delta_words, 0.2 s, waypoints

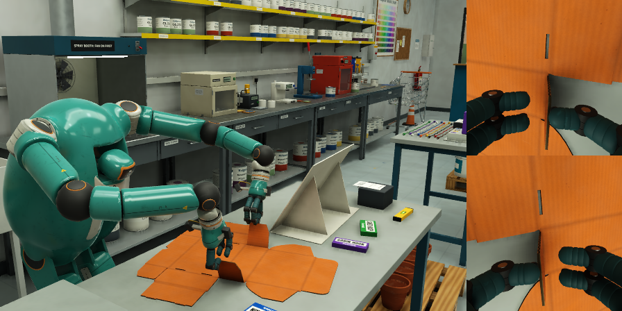R -29 574 1187, 15 91 38, 34 -41 85, 16, tips 0 -13 124, 12 21 131, -12 21 131. L 71 574 1454, -15 91 -38, 32 41 86, 16, tips 0 13 124, 12 -21 130, -12 -21 130. Base. Camera 1438, 0 23 97, 100 -1 0

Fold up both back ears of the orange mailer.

R right 12 up 11 away 31 tipaway 3 tipright 2 open 3t500496504i500500500m500500500 L left 12 up 10 near 30 tipnear 3 tipleft 1 open 4t500504505i500500500m500500500 B500500500
